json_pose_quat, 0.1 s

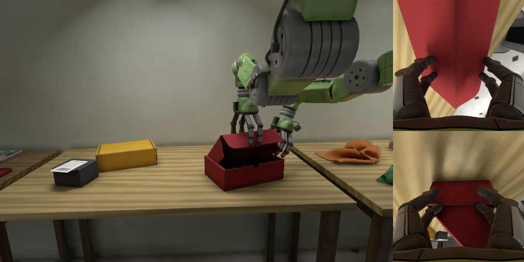R 576 -130 89, 1 38 -92, -100 1 -1, 70, tips 19 -43 146, 18 43 147, -18 45 146, -18 -43 146. L 524 34 173, -7 1 -100, -100 1 7, 90, tips 18 53 146, 18 -53 147, -18 -53 147, -18 53 147. Base. Camera -208 503 402, 91 -34 -23, -36 -93 -3
{"right": {"position": [0.576, -0.130, 0.089], "rotation": [0.141, -0.691, 0.696, 0.136], "gripper": 0.070, "thumb": [0.019, -0.043, 0.146], "index": [0.018, 0.043, 0.147], "middle": [-0.018, 0.045, 0.146], "ring": [-0.018, -0.043, 0.146]}, "left": {"position": [0.524, 0.034, 0.173], "rotation": [0.022, 0.704, -0.709, -0.026], "gripper": 0.090, "thumb": [0.018, 0.053, 0.146], "index": [0.018, -0.053, 0.147], "middle": [-0.018, -0.053, 0.147], "ring": [-0.018, 0.053, 0.147]}, "base": [0.000, 0.000, 0.000]}

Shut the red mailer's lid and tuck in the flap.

{"right": {"position": [0.573, -0.130, 0.078], "rotation": [0.136, -0.691, 0.697, 0.133], "index": [0.018, 0.043, 0.146], "middle": [-0.018, 0.042, 0.146], "ring": [-0.018, -0.044, 0.147]}, "left": {"position": [0.530, 0.035, 0.159], "rotation": [-0.019, 0.704, -0.710, 0.015], "index": [0.018, -0.052, 0.147]}}
